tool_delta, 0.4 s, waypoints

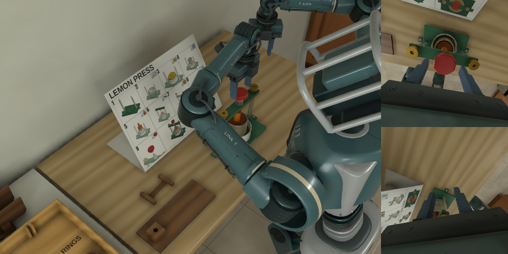R 257 939 1247, 0 100 0, 100 0 -1, 42. L 169 943 1055, 0 100 0, 65 0 76, 68. Base. Camera 2033, 1 73 68, 100 -1 0

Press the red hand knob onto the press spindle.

R500500500 L498460466500500500500 B500500500
